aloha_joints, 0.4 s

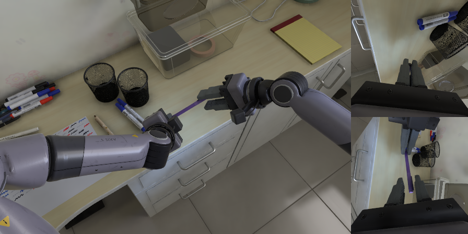R joints 90 -10 -85 48 111 -47 65, 535 217 134, 13 78 -61, 21 58 78, 28. L joints -33 132 18 129 45 -44 50, 480 308 83, 71 7 -70, 50 66 56, 8. Torso joints 211. Camera 158 197 687, 48 14 -86, 23 -97 -3
[-0.583, 2.311, 0.316, 2.258, 0.783, -0.759, 0.868, 0.09, 1.570, -0.178, -1.476, 0.838, 1.934, -0.818, 1.133, 0.29, 0.211]

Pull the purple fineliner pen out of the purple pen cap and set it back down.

[-0.583, 2.311, 0.316, 2.258, 0.782, -0.759, 0.868, 0.00, 1.569, -0.177, -1.476, 0.841, 1.932, -0.816, 1.134, 0.00, 0.211]
